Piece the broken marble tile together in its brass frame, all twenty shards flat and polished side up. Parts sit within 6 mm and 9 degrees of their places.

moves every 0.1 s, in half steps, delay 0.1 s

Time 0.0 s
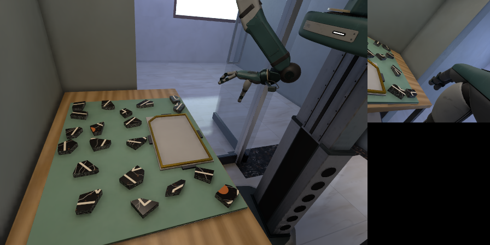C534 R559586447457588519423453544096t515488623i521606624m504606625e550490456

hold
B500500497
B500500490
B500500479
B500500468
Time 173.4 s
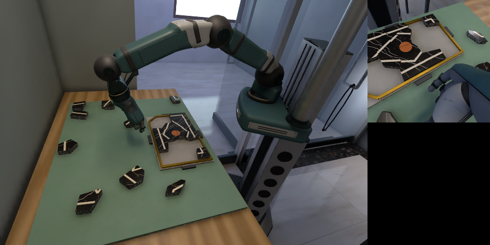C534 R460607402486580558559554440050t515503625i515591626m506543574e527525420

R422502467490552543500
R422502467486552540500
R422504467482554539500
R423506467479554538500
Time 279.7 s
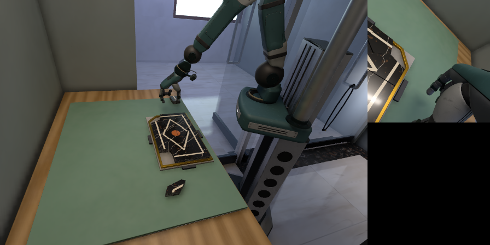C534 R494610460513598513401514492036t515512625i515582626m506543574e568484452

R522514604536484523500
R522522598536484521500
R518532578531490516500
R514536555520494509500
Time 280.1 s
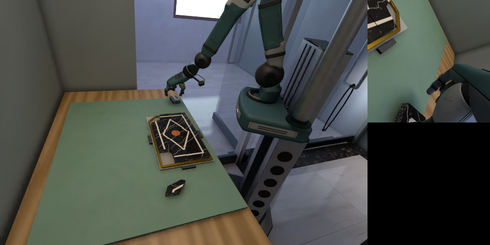C534 R498613481495593537402501483038t515510624i515583626m506543574e568484457

R510524529512498503500
hold
hold
hold
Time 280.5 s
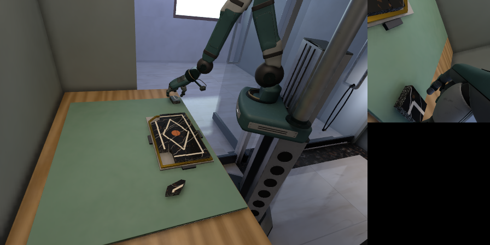C534 R499617486492590544402500481038t515510624i515583626m506543574e563487461

R500508502500500500500
R498514500t500506500i500496499
R498518500
R498516500t500506500i500496500
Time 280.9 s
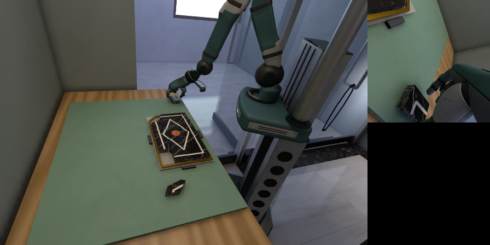C534 R499619486492590544402500481034t515513624i515581625m506543574e561488461

R500510500t500504500i499495500
Rt500503500i500496500
Rt500503500i500495500
Rt500503500i500495500
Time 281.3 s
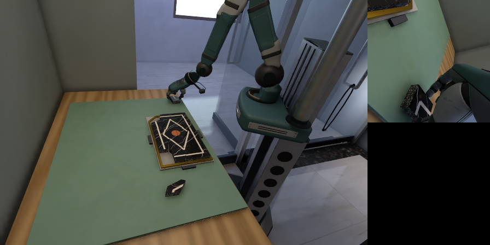C534 R499621486492590544402500481027t515518624i515576625m506543574e559489462

Rt500504500
Rt501500500i500499500
Rt501504499i501496499
Rt500508499i501492499m500500497
Rt500510498i501490498
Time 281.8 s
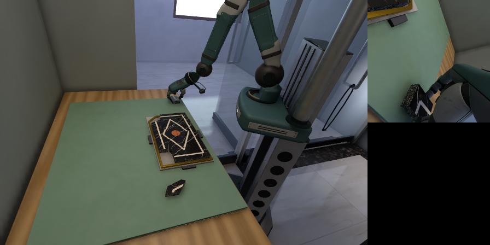C534 R499621486492590544402500481024t515519624i515573625m506543574e559489462

R500500502492508498500m500500497
R497500503484516498500t500511498i501490498m500500497
R495498505480522499500m500500497
R495498505478526499500m500500497
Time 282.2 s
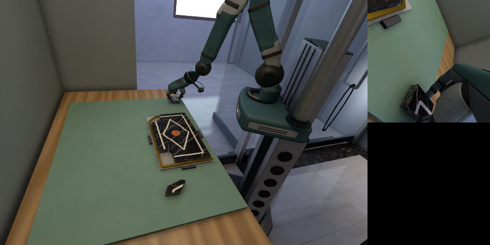C534 R499621486496593537401500489023t515520624i515572625m506544570e559489462

R497498505476528498500m500500497
R497498505477530501500
R497498505477530503500t501511499m500500497
R497500503479530503500
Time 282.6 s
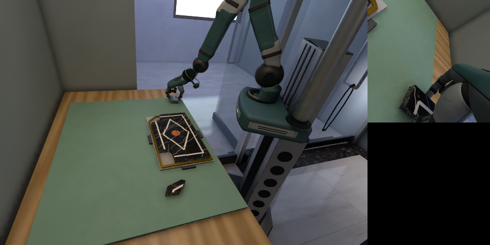C534 R498621487502598521401500510023t515520624i515572625m506544566e560489463

R499500504479530503500
R499500504480530506500m500501498
R499500504480530506500
R501500504482530508500
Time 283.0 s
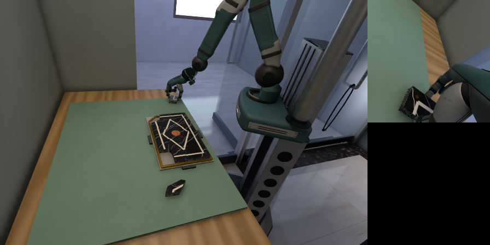C534 R498621487502600505405500532023t514520624i515572625m506544564e560489464

R501500504481530510500
R501500504481530510500
R503500505481530510500
R503500503483530512500
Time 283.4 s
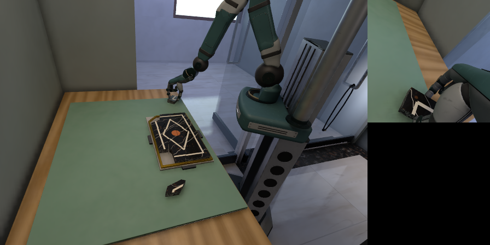C534 R498621487493599489417500555023t514520624i515572625m506545563e560489465

R503500503482530514500
R503502503482530514500
R503502503484528517500
R503502503486526517500
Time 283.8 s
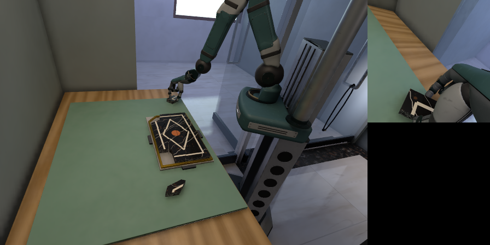C534 R498621487479596480431500572023t514520624i515572625m506545563e560489466

R506502501486524515500t503510498
R504498501489520514500
R502476500494512509500
R499452498
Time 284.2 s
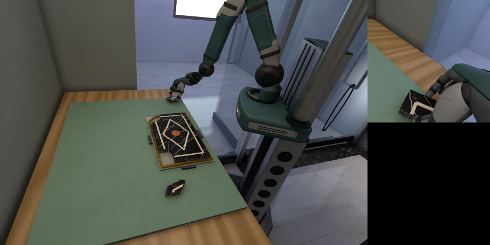C534 R498620487467591476441500581023t516520624i515572625m506545563e559490467

R489444479500494500500
R476448455501484496500
R470460429501476494500t500510498
R477474408499472494500
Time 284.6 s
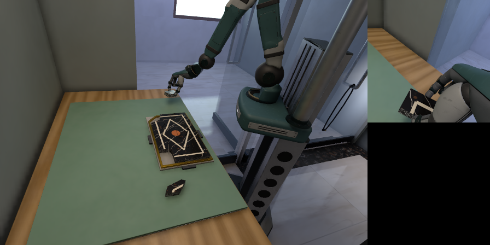C534 R495609481469592474436501577023t516520624i515572625m506545563e568485461

R486484394499470494500
R489486390499468494500
R492490389501468494500
R490492387501466494500
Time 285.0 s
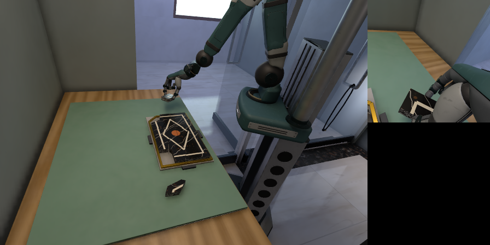C534 R492606460480593469421504561023t516520624i515572625m506545563e573483454

R490494387501466494500
R490496387501468494500
R492498385501468494500
R494500386501468494500
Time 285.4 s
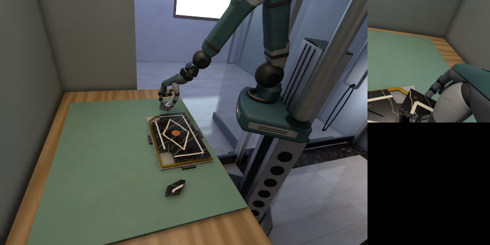C534 R491605437492594467409507540023t516520624i515572625m506545563e573482449

R496500386501468494500
R499502385501470494500
R503504384501470496500t499510498
R505506384503470497500
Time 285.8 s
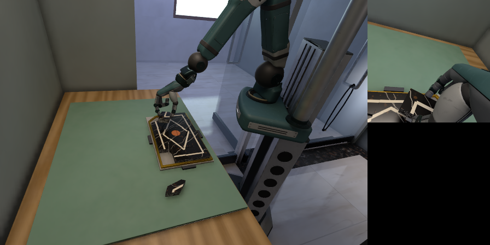C534 R490605414504595469402510519023t516520624i515572625m506545563e570484443

R507506386503470495500
R510510387503472495500
R514514388503472497500
R515518395503474497500
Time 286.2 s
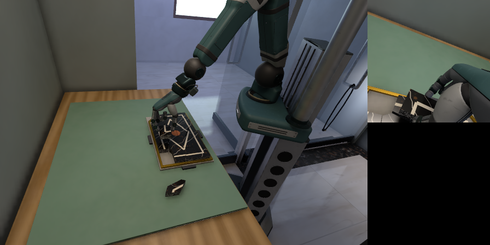C534 R492607389515595474401514495023t515520624i515572625m506545563e564487433

R513522411503480497500
R512526433500486498500
R509518463500492500500
hold
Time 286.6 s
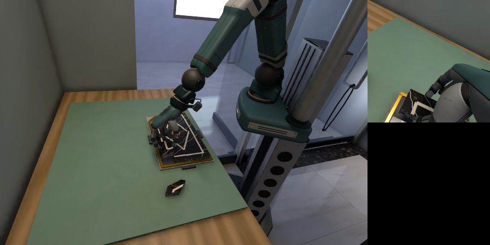C534 R494612375519596478403516484023t515520624i515572625m506545563e560491426

hold
hold
R501504496
R501508496500500502500
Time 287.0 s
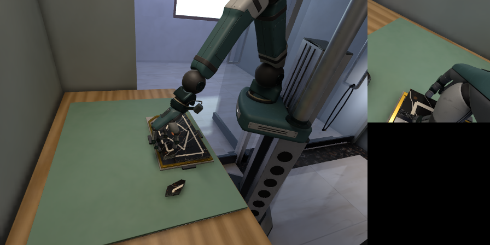C534 R495612375519596477403516484023t515520624i515572625m506545563e560491425

R500512498
R500512500
R500512500500500500500
R500512502
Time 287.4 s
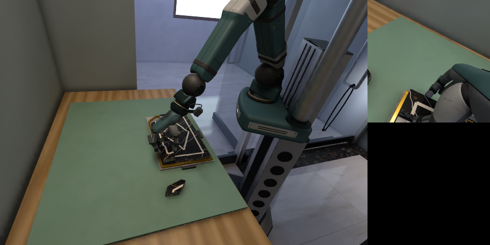C534 R495615374518596477402515484023t515520624i515572625m506545563e559492424

R500512502
R500512500
R500508500
R500504500t501508499i501493499
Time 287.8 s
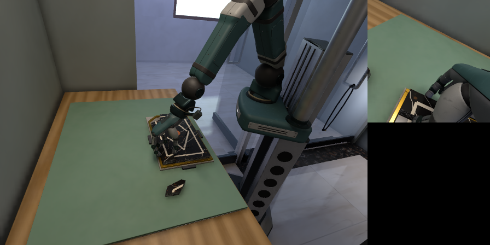C534 R494618374518596477402515484023t514520624i515572625m506545563e557493423

Rt500503500i500498500
R500500500t500499500i500501500
Rt500497500i500503500
Rt500496500i500504500
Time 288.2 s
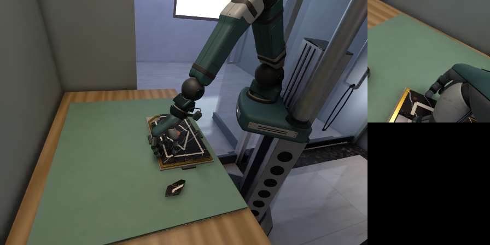C534 R494618374518596477402515484025t514519624i515574625m506545563e557494423

Rt500496500m500499502
Ri500503500m500499506
hold
Rt501499500m500500506
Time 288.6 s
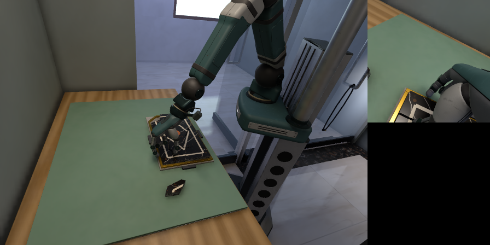C534 R494618374518596477402515484030t514515624i515578625m506543567e557494423

Ri500501500m500500506
hold
hold
R501482496498502501500
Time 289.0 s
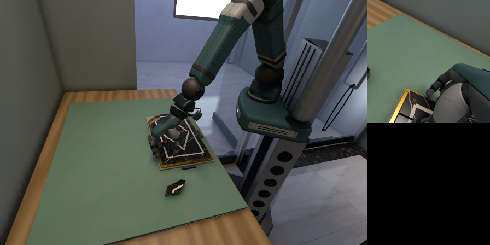C534 R494618374518596477402515484031t515515624i515579625m506543574e557494423

R503468486491506502500t500496500i500504500
R511470462481514504500
R519484437466520504500
R520494423458524504500
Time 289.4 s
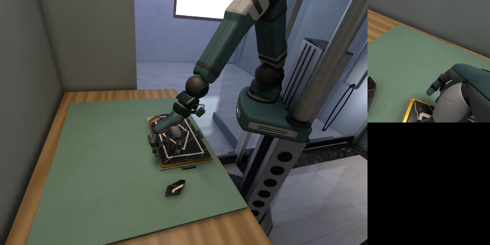C534 R496612366513592462401510491036t515512624i515582625m506543574e560492422

R523502419452524503500
R526510418449522500500
R527514422451520497500
R523524440462514495500
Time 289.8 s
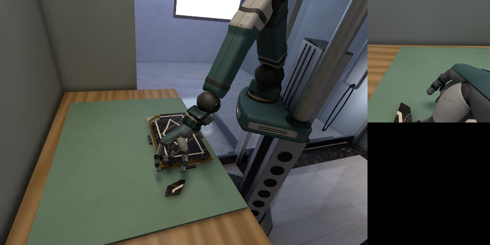C534 R500613350505575434400509503037t515511624i515582625m506543574e559495416

R516528461474508496500
R509520480486504499500
hold
hold
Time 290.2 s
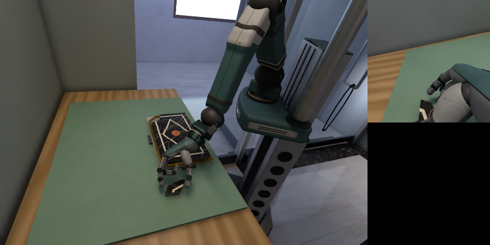C534 R503617342502563423401512507037t515511624i515582625m506543574e556502408

hold
R498506501
R498514501502500500500
R498518501
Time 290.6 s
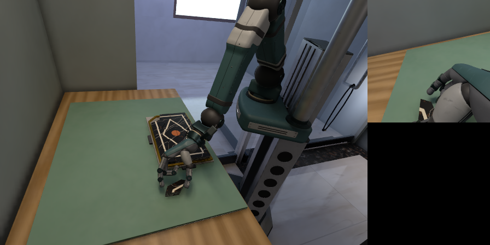C534 R503618342502564423401512507037t515511624i515582625m506543574e555502408

R500516500t500506500i500495500
R500516500
R500516502i500495500
R500510502t500504500i500495500
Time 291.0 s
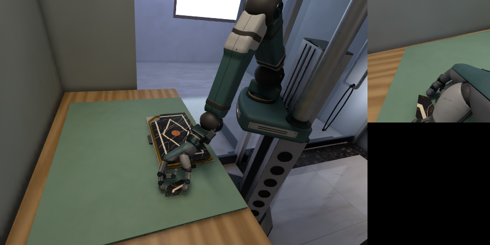C534 R502622342502564423401512507029t515516624i515578625m506543574e553505405

Rt500503500i500495500
Rt500503500i500495500
Rt500504500i500495500
Rt500499500i500499500
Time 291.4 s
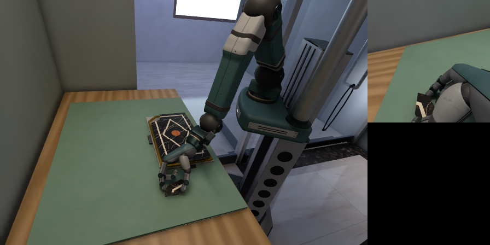C534 R502622342502564423401512507025t515518624i515573625m506543574e553506405

Rt500504499i500496499
Rt501508499i501493499m500500497
Rt501511498i501491498
Rm500500497
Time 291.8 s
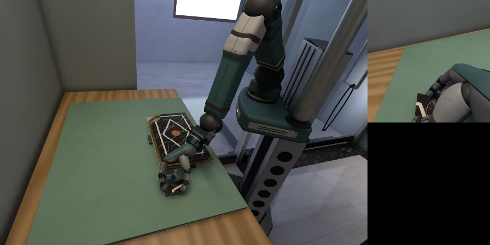C534 R502622342502564423401512507023t515519624i515572625m506543572e553506405

Rt501510498i501490498m500500497
R500500500502498500500m500500497
R499498498513494499500m500500497
R499496496525486498500m500500497
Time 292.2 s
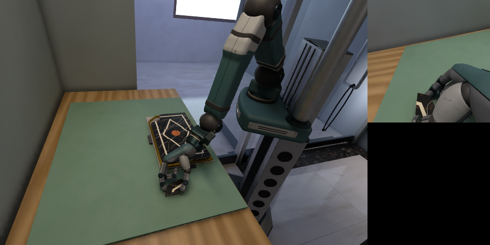C534 R502622342504567426401512505022t515520624i516572625m506543568e553505406

R497494495535480500500
R498494493539474501500m500500497
R498494493538470503500
R498496493536468504500
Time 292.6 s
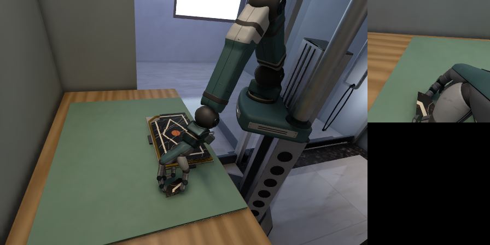C534 R502622342514582445401512493022t515521624i516572625m506544565e555502408

R498496493534466506500i501490498m500501498
R499496494532466505500
R500496492529464507500
R500498492526462510500
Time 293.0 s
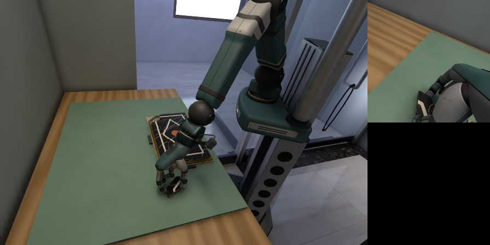C534 R502622342521593471405512471022t515521624i516572625m506544563e556501408

R501498494524460512500
R501498494522460511500
R503500495521460513500
R503500495520458513500
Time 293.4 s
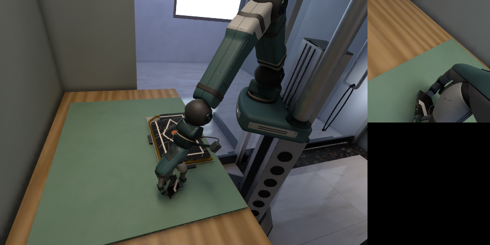C534 R502622341518598494417512446022t515521624i516571625m506545563e556502407

R503500495517458514500
R503498495517458516500
R505498497515458516500
R505500497514460518500
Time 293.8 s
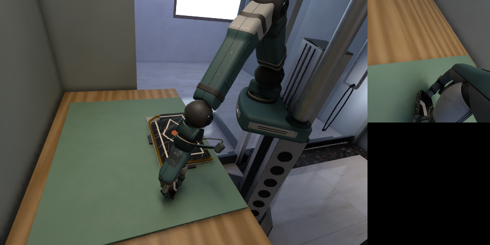C534 R502622341504599513439512422022t515521624i516571625m506545563e557503405

R505500497512460519500
R507500498511460521500
R506500499510464519500
R506500501506470516500t500507499i500493499
